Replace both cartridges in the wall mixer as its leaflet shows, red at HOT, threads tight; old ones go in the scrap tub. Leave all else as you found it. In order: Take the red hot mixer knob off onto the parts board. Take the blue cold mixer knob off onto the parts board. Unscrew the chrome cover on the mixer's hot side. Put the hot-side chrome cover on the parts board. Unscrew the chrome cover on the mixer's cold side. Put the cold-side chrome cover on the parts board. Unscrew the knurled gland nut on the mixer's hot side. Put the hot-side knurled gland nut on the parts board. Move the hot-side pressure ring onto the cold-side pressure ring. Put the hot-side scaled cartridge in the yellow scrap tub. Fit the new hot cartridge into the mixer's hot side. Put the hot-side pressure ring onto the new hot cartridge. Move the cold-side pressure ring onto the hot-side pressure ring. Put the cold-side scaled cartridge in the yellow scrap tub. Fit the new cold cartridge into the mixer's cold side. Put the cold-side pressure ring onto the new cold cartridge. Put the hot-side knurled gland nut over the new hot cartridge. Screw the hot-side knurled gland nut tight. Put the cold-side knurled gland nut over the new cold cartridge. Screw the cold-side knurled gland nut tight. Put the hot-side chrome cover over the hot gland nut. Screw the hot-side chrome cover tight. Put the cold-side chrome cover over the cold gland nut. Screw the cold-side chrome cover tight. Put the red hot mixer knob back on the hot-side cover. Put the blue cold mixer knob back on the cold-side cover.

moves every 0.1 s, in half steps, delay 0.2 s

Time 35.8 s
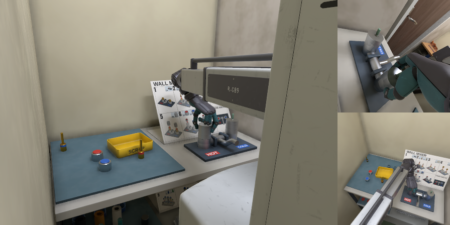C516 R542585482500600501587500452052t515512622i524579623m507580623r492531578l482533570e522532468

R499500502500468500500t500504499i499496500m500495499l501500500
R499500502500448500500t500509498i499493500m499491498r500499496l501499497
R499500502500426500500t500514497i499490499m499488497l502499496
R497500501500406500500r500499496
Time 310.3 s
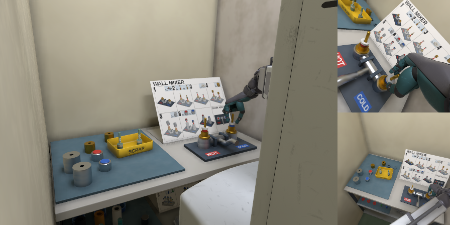C516 R575578499500600500424500564032t514524622i523570624m506572623r492530571l483531563e592525459

R470446495500496500500t501495500i500504500m500504500r500501503
R439468488t501492500i500508500m500507500l500501503
R413486481498496499500i500506500
R398502479m500503500
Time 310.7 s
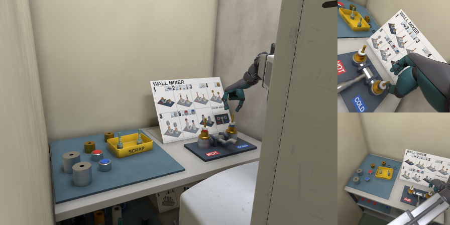C516 R572566498500600500423500563035t515523622i523573623m506573623r491531576l482530567e590516459

R395510480499496502500l500501502
R393516479
R393516479502496501500
R392516478500496500500l500501501
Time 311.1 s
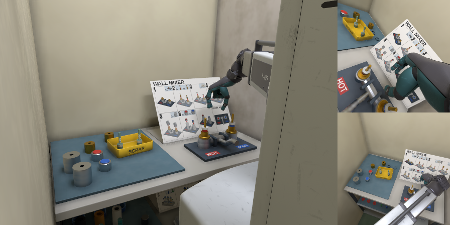C516 R552565494501600500421501562047t515517622i523579623m506578623r492531578l482531569e573516455

R393514479
R393514479499496502500
R394516477
R394516477501496503500
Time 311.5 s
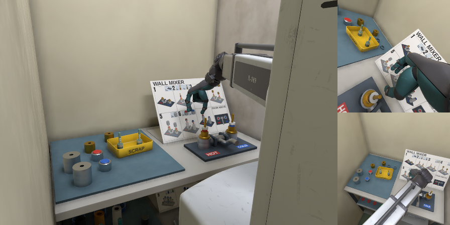C516 R529568489501600500420501560047t515516622i523579623m506578623r492532578l482532570e554518451

R394516477
R393514479502496501500
R393514479
R395514480499496502500
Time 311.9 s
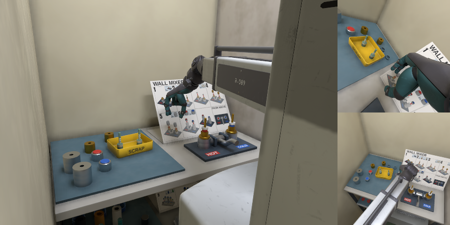C516 R504572484500600500418500558047t515516622i523579623m506578623r492532578l482532570e532522446

R395514480
R395516480499496502500
R394516477
R394514477502498501500
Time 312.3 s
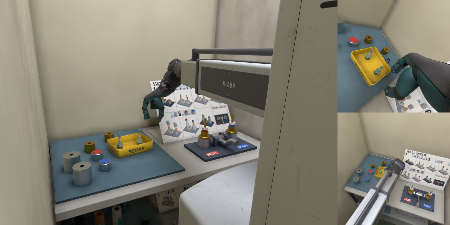C516 R482575479500600500417501556047t515516622i523579623m506578623r492532578l482532570e513524444

R396514478502496501500
R396514478
R393514479499496502500
R393514479
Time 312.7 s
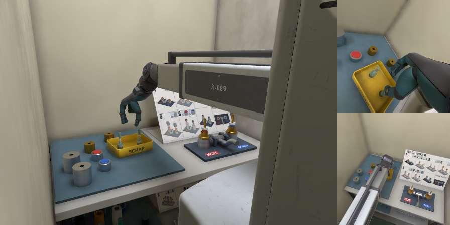C516 R462578475501600500416501554047t515516622i523579623m506578623r492532578l482532570e499526441

R396516478499496502500
R402520479
R410524482501498503500
R435524488501498503500
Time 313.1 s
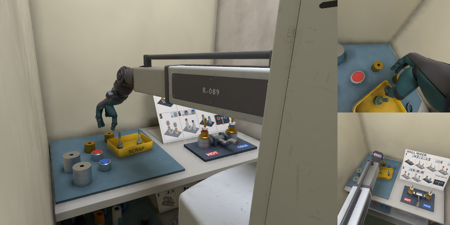C516 R439581470501600500414501552047t515516622i523579623m506578623r492532578l482532570e479529439

R462522493
R487514499500498500500
hold
hold
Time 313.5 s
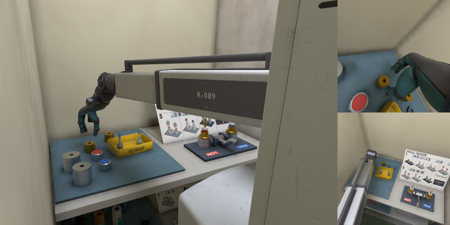C516 R424586467500600500414500550047t515516622i523579623m506578623r492532578l482532570e466533438

R502500501
hold
hold
R503500502
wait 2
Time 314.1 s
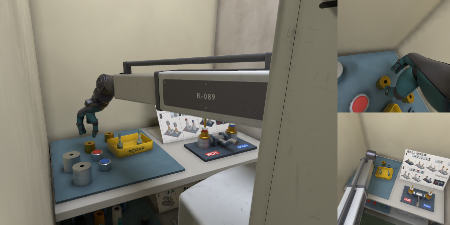C516 R424587467501600500413500550047t515516622i523579623m506578623r492532578l482532570e466534438

R503498502
hold
hold
R502512501
R502524501
